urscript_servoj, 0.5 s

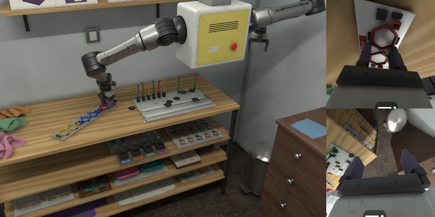R joints 53 111 -79 129 85 -64 56, 241 -520 306, 0 0 -100, -57 -82 0, 94. L joints 41 60 -81 83 67 -54 -28, 425 443 25, 1 -1 -100, -84 -55 0, 45. Torso joints 499. Base. Camera -1198 810 959, 78 -36 -51, -42 -91 0
servoj([0.9233, 1.9410, -1.3741, 2.2594, 1.4811, -1.1105, 0.9705]) # right
rq_move(0) # right
servoj([0.7106, 1.0462, -1.4086, 1.4557, 1.1755, -0.9424, -0.4900]) # left
rq_move(134) # left
set_torso([0.499])
set_base([0.000, 0.000, 0.0000])

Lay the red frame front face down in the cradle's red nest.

servoj([0.7092, 1.0494, -1.4071, 1.4591, 1.1762, -0.9363, -0.4924]) # left
rq_move(94) # left
set_base([0.000, 0.000, 0.0002])
